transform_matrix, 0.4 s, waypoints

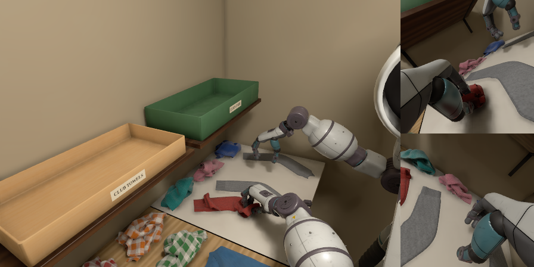R 518 -206 887, 3 1 -100, 100 9 3, 60, tips 21 18 153, 30 98 155, 5 98 154. L 446 66 811, 44 -16 -88, -83 30 -47, 7, tips 22 -44 152, 30 -71 153, 6 -73 154. Base. Camera 81 824 1518, 57 -71 -41, -79 -61 -5
right matrix: -0.087 0.996 0.030 0.518 0.996 0.087 0.009 -0.206 0.006 0.030 -1.000 0.887; gripper: 0.060; thumb: 0.021 0.018 0.153; index: 0.030 0.098 0.155; middle: 0.005 0.098 0.154
left matrix: -0.341 -0.829 0.443 0.446 -0.940 0.301 -0.160 0.066 -0.001 -0.471 -0.882 0.811; gripper: 0.007; thumb: 0.022 -0.044 0.152; index: 0.030 -0.071 0.153; middle: 0.006 -0.073 0.154
base: 0.000 0.000 0.000

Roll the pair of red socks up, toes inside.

right matrix: -0.091 0.995 0.030 0.518 0.996 0.091 0.005 -0.206 0.002 0.030 -1.000 0.888; index: 0.030 0.099 0.155
left matrix: -0.283 -0.904 0.322 0.450 -0.959 0.267 -0.093 0.064 -0.002 -0.335 -0.942 0.815; gripper: 0.000; thumb: 0.022 -0.048 0.151; index: 0.030 -0.068 0.153; middle: 0.006 -0.071 0.153
